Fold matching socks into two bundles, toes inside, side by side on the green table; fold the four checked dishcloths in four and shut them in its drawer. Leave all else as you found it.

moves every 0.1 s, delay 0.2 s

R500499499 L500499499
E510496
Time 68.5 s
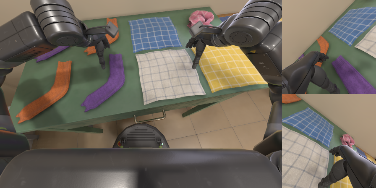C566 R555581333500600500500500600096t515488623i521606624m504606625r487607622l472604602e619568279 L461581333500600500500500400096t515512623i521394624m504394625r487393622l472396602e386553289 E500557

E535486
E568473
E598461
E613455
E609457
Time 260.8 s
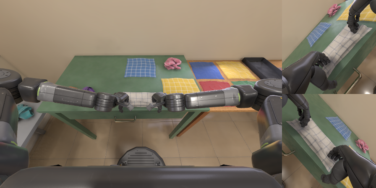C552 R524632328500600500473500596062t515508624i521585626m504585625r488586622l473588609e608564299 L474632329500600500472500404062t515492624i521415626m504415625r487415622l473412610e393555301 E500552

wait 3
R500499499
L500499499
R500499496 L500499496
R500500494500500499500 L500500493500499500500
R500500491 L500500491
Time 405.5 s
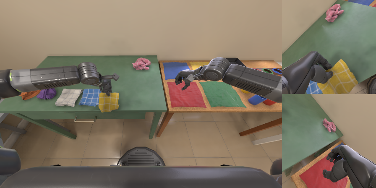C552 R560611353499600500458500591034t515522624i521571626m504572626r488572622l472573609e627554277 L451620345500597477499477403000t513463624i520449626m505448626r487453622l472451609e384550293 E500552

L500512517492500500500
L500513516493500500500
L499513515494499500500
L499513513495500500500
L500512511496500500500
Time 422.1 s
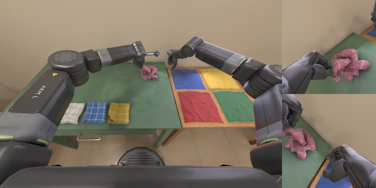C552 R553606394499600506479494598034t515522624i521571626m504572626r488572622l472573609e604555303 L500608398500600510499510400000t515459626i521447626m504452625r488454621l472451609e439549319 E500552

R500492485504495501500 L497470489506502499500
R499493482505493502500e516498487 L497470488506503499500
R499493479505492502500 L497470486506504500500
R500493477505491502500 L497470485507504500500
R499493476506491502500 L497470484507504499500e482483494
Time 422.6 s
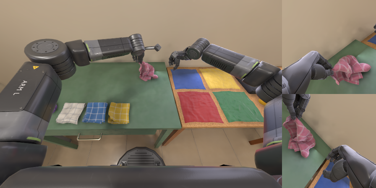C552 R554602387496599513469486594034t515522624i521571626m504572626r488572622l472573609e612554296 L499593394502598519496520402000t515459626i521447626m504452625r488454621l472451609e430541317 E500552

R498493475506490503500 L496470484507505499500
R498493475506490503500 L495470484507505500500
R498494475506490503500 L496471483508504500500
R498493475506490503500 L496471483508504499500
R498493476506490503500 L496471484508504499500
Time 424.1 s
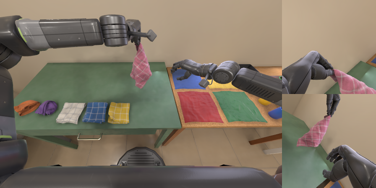C552 R550594357467588535439452564034t515522624i521571626m504572626r488572622l472573609e632556267 L496553373513584553481555419000t515459626i521447626m504452625r488454621l472451609e407525306 E500552

R495496486504494504500 L496482488506502498500
R495496487504495504500 L496484488505502498500
R496497491503497503500 L497489491504501499500
hold
L499498499
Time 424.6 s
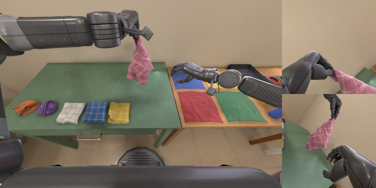C552 R547592350457582537438443554034t515522624i521571626m504572626r488572622l472573609e633557262 L494544368517577562480564426000t515459626i521447626m504452625r488454621l472451609e403523303 E500552

hold
hold
hold
hold
hold
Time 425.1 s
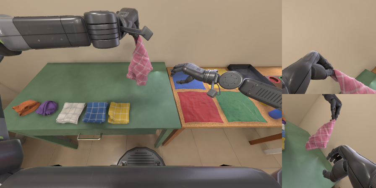C552 R547592350456582537438443553034t515522624i521571626m504572626r488572622l472573609e633557262 L494543368517577562480564426000t515459626i521447626m504452625r488454621l472451609e403523303 E500552

hold
R498499499
hold
hold
hold
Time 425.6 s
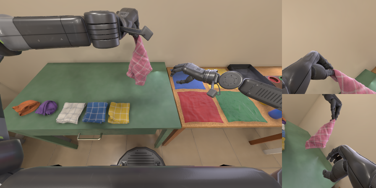C552 R547592350456582537438443553034t515522624i521571626m504572626r488572622l472573609e633557262 L494543368517577562480564426000t515459626i521447626m504452625r488454621l472451609e403523303 E500552

hold
hold
hold
hold
hold
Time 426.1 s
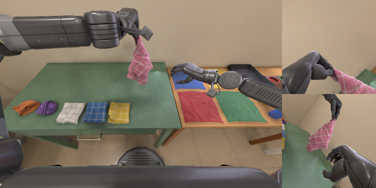C552 R547592350456582537438443553034t515522624i521571626m504572626r488572622l472573609e633557262 L494543368517577562480564426000t515459626i521447626m504452625r488454621l472451609e403523303 E500552

hold
hold
hold
hold
hold
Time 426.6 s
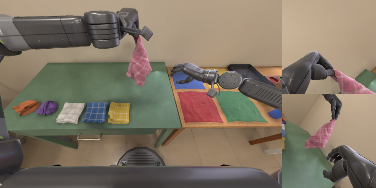C552 R547592350456582537438443553034t515522624i521571626m504572626r488572622l472573609e633557262 L494543368517577562480564426000t515459626i521447626m504452625r488454621l472451609e403523303 E500552

hold
hold
hold
hold
hold
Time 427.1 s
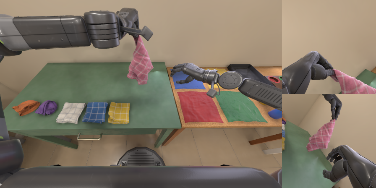C552 R547592350456582537438443553034t515522624i521571626m504572626r488572622l472573609e633557262 L494543368517577562480564426000t515459626i521447626m504452625r488454621l472451609e403523303 E500552

hold
hold
hold
hold
hold
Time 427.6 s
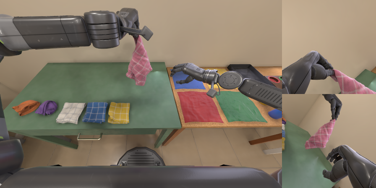C552 R547592350456582537438443553034t515522624i521571626m504572626r488572622l472573609e633557262 L494543368517577562480564426000t515459626i521447626m504452625r488454621l472451609e403523303 E500552

hold
hold
hold
hold
hold
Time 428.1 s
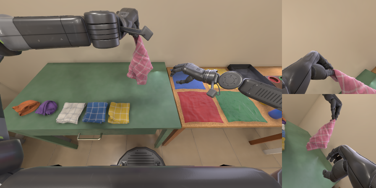C552 R547592350456582537438443553034t515522624i521571626m504572626r488572622l472573609e633557262 L494543368517577562480564426000t515459626i521447626m504452625r488454621l472451609e403523303 E500552

hold
hold
hold
hold
hold
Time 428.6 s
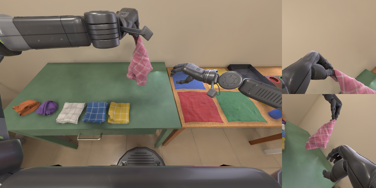C552 R547592350456582537438443553034t515522624i521571626m504572626r488572622l472573609e633557262 L494543368517577562480564426000t515459626i521447626m504452625r488454621l472451609e403523303 E500552

hold
hold
hold
hold
hold
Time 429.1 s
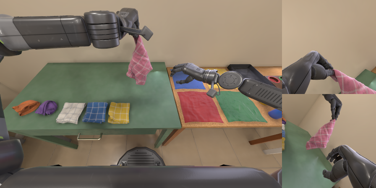C552 R547592350456582537438443553034t515522624i521571626m504572626r488572622l472573609e633557262 L494543368517577562480564426000t515459626i521447626m504452625r488454621l472451609e403523303 E500552

hold
hold
hold
hold
hold
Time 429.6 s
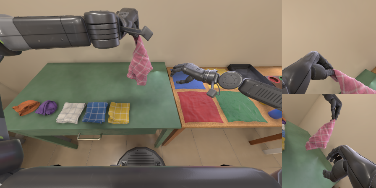C552 R547592350456582537438443553034t515522624i521571626m504572626r488572622l472573609e633557262 L494543368517577562480564426000t515459626i521447626m504452625r488454621l472451609e403523303 E500552

hold
hold
hold
hold
hold
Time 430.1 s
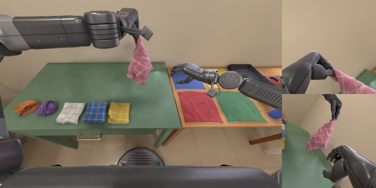C552 R547592350456582537438443553034t515522624i521571626m504572626r488572622l472573609e633557262 L494543368517577562480564426000t515459626i521447626m504452625r488454621l472451609e403523303 E500552

hold
hold
hold
hold
hold
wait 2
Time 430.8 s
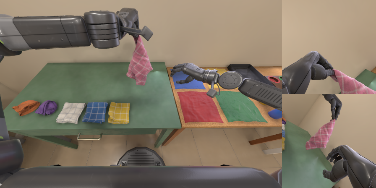C552 R547592350456582537438443553034t515522624i521571626m504572626r488572622l472573609e633557262 L494543368517577562480564426000t515459626i521447626m504452625r488454621l472451609e403523303 E500552

hold
hold
hold
hold
hold
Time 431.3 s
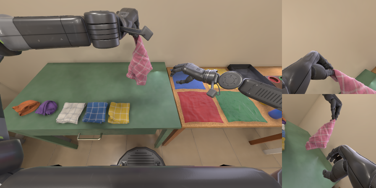C552 R547592350456582537438443553034t515522624i521571626m504572626r488572622l472573609e633557262 L494543368517577562480564426000t515459626i521447626m504452625r488454621l472451609e403523303 E500552

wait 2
L499499498500504500500
L498499498500508501500
L497499497500510501500
L497499497499511501500
L498499497499512501500e487501491
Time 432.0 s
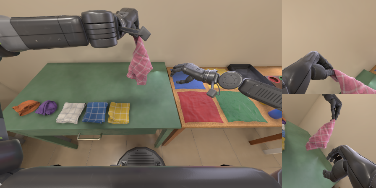C552 R547592350456582537438443553034t515522624i521571626m504572626r488572622l472573609e633557262 L494543367520577561474564428000t515459626i521447626m504452625r488454621l472451609e399524302 E500552

L498499498500512501500
L499499497500513501500
L498499497499514501500
L498499497499515501500
L498499497499515501500
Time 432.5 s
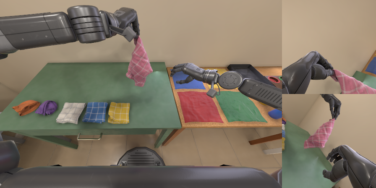C552 R547592350456582537438443553034t515522624i521571626m504572626r488572622l472573609e633557262 L495544366531578554458562434000t515459626i521447626m504452625r488454621l472451609e393525297 E500552

L498500497499515501500e494489490
L498500497499515501500
L499499497499514501500
L499499497500513501500e502484493
L499498498500512501500
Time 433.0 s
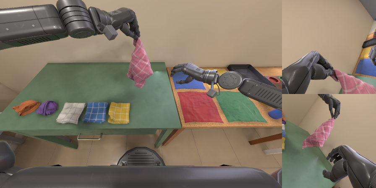C552 R547592350456582537438443553034t515522624i521571626m504572626r488572622l472573609e633558262 L495544365543580542439560448000t515459626i521447626m504452625r488454621l472451609e391520293 E500552

L498499499500512501500
L499499498499514502500
L498500497499517502500
L498499497499518502500
L499500497500518501500
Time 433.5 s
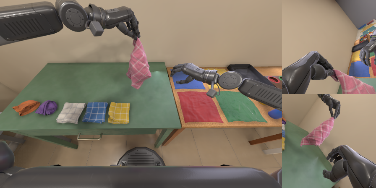C552 R547592350456582537438443553034t515522624i521571626m504572626r488572622l472573609e633557262 L495544364549582530427558463000t515459626i521447626m504452625r488454621l472451609e391529296 E500552

L500499496500518501500
L500500496500518502500
L500499497500517502500
L500499497499517501500
L499499497499517501500e518502513
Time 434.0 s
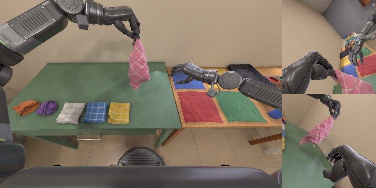C552 R547592350457582537438443553034t515522624i521571626m504572626r488572622l472573609e633557262 L495544362554583515418555485000t514459626i521447626m504452625r488454621l472451609e396541303 E500552

L499499497499517502500
L500499497500516502500
L500499497500515501500
L500500497499515502500e525505513
Re500497501 L500499497499514502500
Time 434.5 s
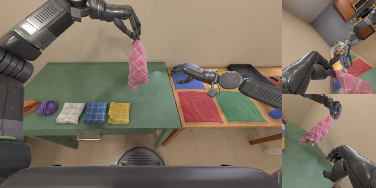C552 R547592350456582537438443553034t515522624i521571626m504572626r488572622l472573609e633557262 L495544360554584498416553509000t514459625i521447626m504451625r488454621l472451609e406542309 E500552

L500499498499514502500e528505511
L499498498500514501500
L500501498499513501500
L500500497500512501500
L500498497500511502500
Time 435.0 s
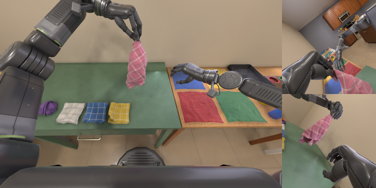C552 R547593350456582537438443553034t515522624i521571626m504572626r488572622l472573609e633557262 L495545359549586484419552529000t514459625i521447626m504451625r488454621l472451609e419543315 E500552

L499499497500511502500
L499499498500510501500
L499499498500506501500
hold
hold
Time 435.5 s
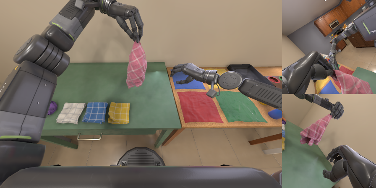C552 R547593350456582537438443553034t515522624i521571626m504572626r488572622l472573609e633557262 L495545358543587475425550543000t514459625i521447626m504451626r488454621l472451609e430540317 E500552

hold
L499499499
hold
hold
hold
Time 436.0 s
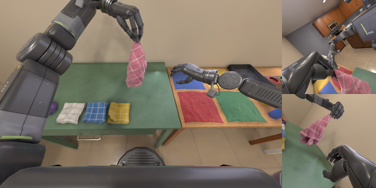C552 R547592350456582537438443553034t515522624i521571626m504572626r488572622l472573609e633557262 L495545358543587475425550543000t514459625i521447626m504451626r488454621l472451609e431540318 E500552

hold
hold
hold
hold
hold
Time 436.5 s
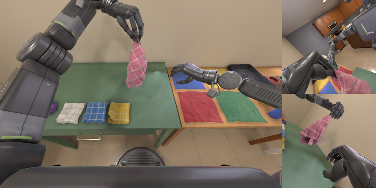C552 R547593350456582537438443553034t515522624i521571626m504572626r488572622l472573609e633557262 L495545358543587475425550544000t514459625i521447626m504451626r488454621l472451609e431540318 E500552

hold
hold
hold
hold
hold
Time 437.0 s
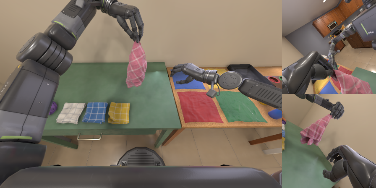C552 R547593350456582537438443553034t515522624i521571626m504572626r488572622l472573609e633557262 L495545358543587475425550543000t514459625i521447626m504451626r488454621l472451609e431540318 E500552

hold
hold
R494497503497498499500t500499500i500501500m500501500r500501500l500502500
R490495508493496498500t500497500i500503500m500503500r500503500l500504500
R486494512490494498500
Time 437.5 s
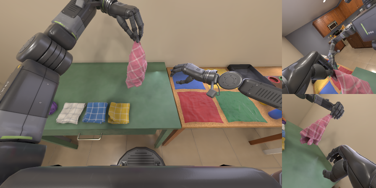C552 R546592350456583536437444553034t515522624i521571626m504572626r488572622l472574609e633557263 L495545358543587475425550543000t514459625i521447626m504451626r488454621l472451609e431540318 E500552

R485494514489493498500
R483494515487493498500
R482492516487493497500
R481492516486493497500
R481492516486492497500
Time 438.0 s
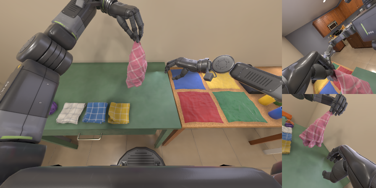C552 R539590357457589513429458556040t515519624i521574626m504575626r488575622l472577609e626557278 L495545358543587475425550543000t514459625i521447626m504451626r488454621l472451609e431540317 E500552

R481493516486492497500
R481494517486492497500
R481493517486493497500
R481493516486493497500
R482494514488493497500e463490530
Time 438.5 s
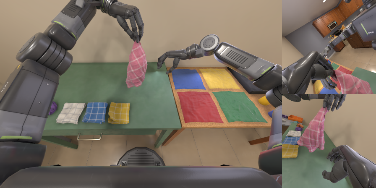C552 R530587365462591483419476554040t515519624i521574626m504575626r488575622l472577609e611555297 L495545358543587475425550543000t514459625i521447626m504451626r488454621l472451609e431540317 E500552

R484495513489493497500
R486495512490494497500
R487496510491495498500
R492497505
R497498501498499499500
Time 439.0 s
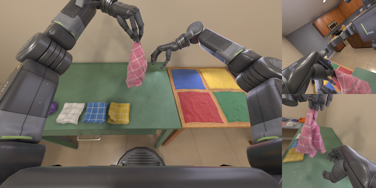C552 R522585371469586460412490547040t515519624i521574626m504575626r488575622l472577609e592552310 L495545358543587475425550543000t514459625i521447626m504451626r488454621l472451609e431540317 E500552

hold
hold
hold
hold
hold
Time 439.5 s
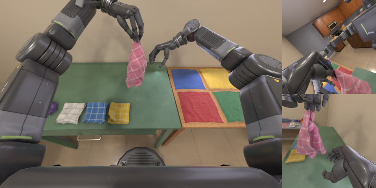C552 R522585371470586459412491547040t515519624i521574626m504575626r488575622l472577609e590551311 L495545358543587475425550543000t514459625i521447626m504451626r488454621l472451609e431540317 E500552

hold
hold
hold
hold
hold
hold
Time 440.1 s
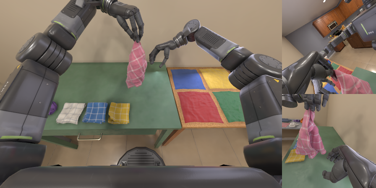C552 R522585371470586459412491547040t515519624i521574626m504575626r488575622l472577609e590551311 L495545358543587475425550543000t514459625i521447626m504451626r488454621l472451609e431540317 E500552

hold
hold
R495499498t500505500i500494500m500494500r500495500l500494500
R490499498500499500500
R486498497500498500500t500505500i500494500m500494500r500495500l500494500
R486498496500497499500t500504500i500496499m500495499r500495500l501495500
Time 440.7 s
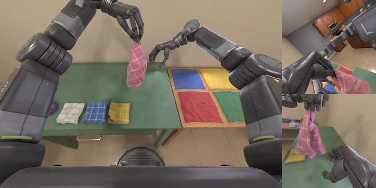C552 R521585371470586459412491547034t515522624i521571626m504571626r488572622l472574609e589551312 L495545358543587475425550543000t514459625i521447626m504451626r488454621l472451609e431540317 E500552

R485498495500497499500t500504500i500497500m500497500
R485498494500496499500t500499500m500499500
R485498493500496498500t500505499i500496500m500498500
R486498491499495498500t500501500i500499500m500499500
R486498490499494497500t500503499i500498499
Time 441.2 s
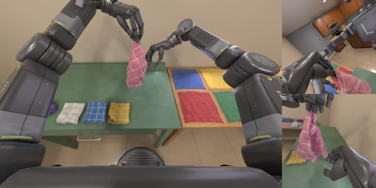C552 R513585369474587457409493541023t515527624i521565626m504566625r488566622l473568609e584551314 L495545358543587475425550543000t514459625i521447626m504451626r488454621l472451609e431540317 E500552

R486498489499493496500t500500501i500502500
R489498488499495496500
R492499486499496497500
R496499485e504496500
R498498485
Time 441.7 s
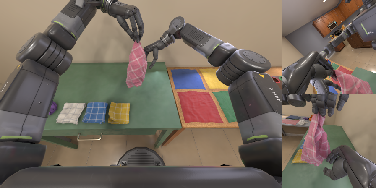C552 R508584364483587453405499532021t515528625i521565625m504565625r488566622l473568609e580550315 L495545358543587475425550543000t514459625i521447626m504451626r488454621l472451609e431540317 E500552

R499498487
R499498488
R500498492
hold
hold
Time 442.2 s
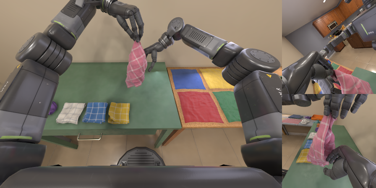C552 R507584358484587453405499532021t515529625i521565625m504565625r488566622l473568609e585549314 L495545358543587475425550543000t514459625i521447626m504451626r488454621l472451609e431540317 E500552

hold
hold
hold
hold
hold
